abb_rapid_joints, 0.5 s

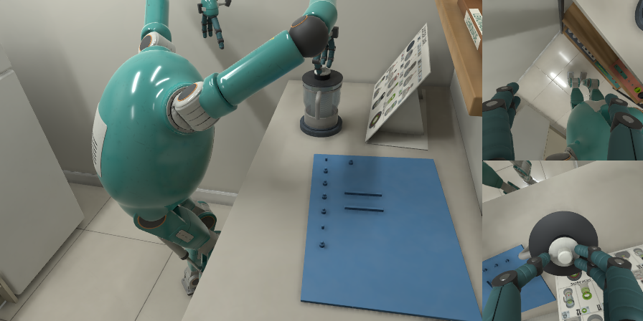R joints 139 56 -94 84 119 -90 20, 531 -113 232, 3 2 -100, 82 57 4, 36, tips 0 -27 145, 12 26 146, -12 26 146. L joints 153 95 -85 131 -45 102 -19, 287 236 278, 0 0 -100, 0 -100 0, 126, tips 0 75 145, 12 -74 147, -12 -74 147. Torso joints 416. Base. Camera -142 -1112 767, 27 75 -60, 91 -40 -9
T_ROB_R: MoveAbsJ [138.7,56.4,-94.2,84.3,119.0,-90.0,20.3], vmax, fine, tool0;
T_ROB_R: g_MoveTo 36.0;
T_ROB_R: Set_thumb [0.0,-27.4,145.4];
T_ROB_R: Set_index [11.5,25.8,146.2];
T_ROB_R: Set_middle [-11.5,25.5,146.2];
T_ROB_L: MoveAbsJ [153.2,95.2,-85.4,130.7,-44.8,101.5,-18.9], vmax, fine, tool0;
T_ROB_L: g_MoveTo 126.1;
T_ROB_L: Set_thumb [0.0,75.1,145.4];
T_ROB_L: Set_index [11.5,-74.0,146.6];
T_ROB_L: Set_middle [-11.5,-74.1,146.5];
Set_torso [416.1];
Set_base [0.0,0.0,0.0];

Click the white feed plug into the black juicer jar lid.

T_ROB_R: MoveAbsJ [143.7,61.5,-92.9,91.0,122.3,-93.3,23.9], vmax, fine, tool0;
T_ROB_R: g_MoveTo 35.2;
T_ROB_R: Set_thumb [0.0,-26.4,145.4];
T_ROB_R: Set_index [11.5,25.5,146.2];
T_ROB_R: Set_middle [-11.5,26.2,146.1];
T_ROB_L: MoveAbsJ [153.2,95.2,-85.4,130.8,-44.8,101.5,-18.8], vmax, fine, tool0;
Set_base [-0.1,-0.1,0.0];
